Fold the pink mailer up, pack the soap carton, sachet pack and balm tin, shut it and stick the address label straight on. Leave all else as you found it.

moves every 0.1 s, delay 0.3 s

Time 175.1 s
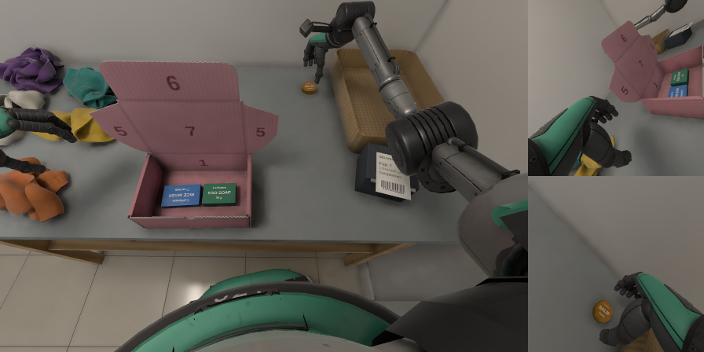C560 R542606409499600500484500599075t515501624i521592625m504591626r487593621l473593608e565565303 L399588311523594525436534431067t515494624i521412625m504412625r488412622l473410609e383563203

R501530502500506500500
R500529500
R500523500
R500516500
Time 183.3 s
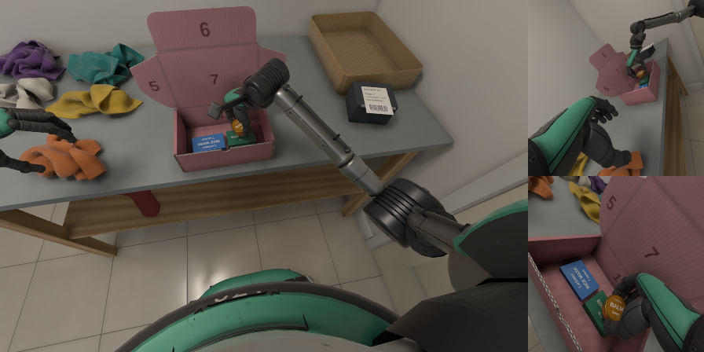C560 R487613351503600502441500580046t515518625i521578625m504579625r487573621l473575609e564590281 L399588311523594525436534431067t515494624i521412625m504412625r488412622l473410609e383563203

hold
hold
Rt501509498i499497500m501496499 L503496512496495493500t500497500i500503500m500503500r500503500l500503500
Rt500503500i500499500m500499500 L507491524492491487500t500495500i500505500m500505500r500505500l500505500
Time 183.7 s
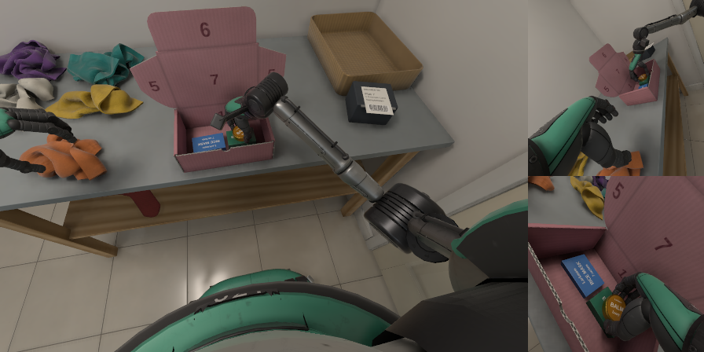C560 R487617351503600502440500580045t514517625i521577625m504579625r487573621l473575609e564591280 L399588311523594525436534431067t515494624i521412625m504412625r488412622l473410609e383563204

Rt500499500i500501500m500501500r500501500l500501500 L508489529490489484500i500505500l500505500
R501500500t500499500m500501500r500502500l500502500 L509490529490489484500t500496500i500505500m500505500r500505500l499504500
Rt500499500i500503500m500502500r500503500l500503500 L509491529490489484500t500496500m500504500
R501496499t500498500i500503500m500503500r500503500l500503500 L509491528490488484500m500501500
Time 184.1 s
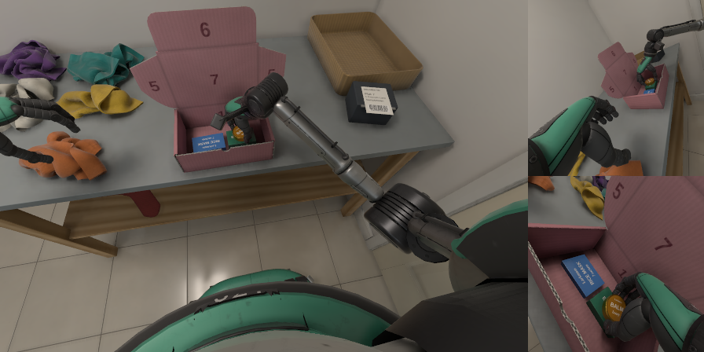C560 R487617351503600502440500580047t514516625i521577625m504579625r487573621l473575609e564591280 L402585319535592518449535422059t515490624i521417625m504416625r488416622l473415609e381561211

R501477498t500493500i500507500m500506500r500507500l500507500 L509490528490488484500t500499500i500501500m500501500
R501455495t500492500i500507500m500506500r500511500l500510500 L509490527491489484500t500498500i500502500
R502446489i500504501m500503500 L510491527491489484500t500494500i500504500m500503500
R503446485l500505500 L510492526491488484500t500498500i500501500m500501500
